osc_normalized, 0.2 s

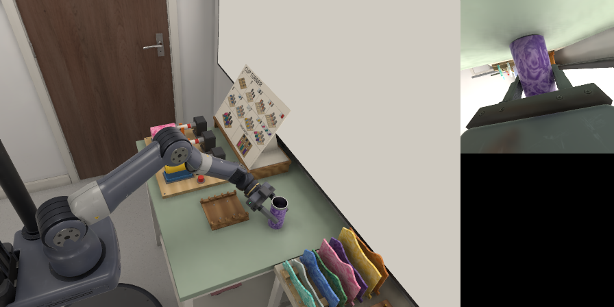R 741 -62 61, 46 -81 -35, 87 50 0, 58. Base. Camera 255 -669 977, 31 70 -65, 93 -37 5

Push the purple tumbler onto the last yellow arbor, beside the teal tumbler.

[0.000, 0.000, 0.004, 0.000, 0.000, 0.000, 0.68, 0.000, 0.000, 0.000]
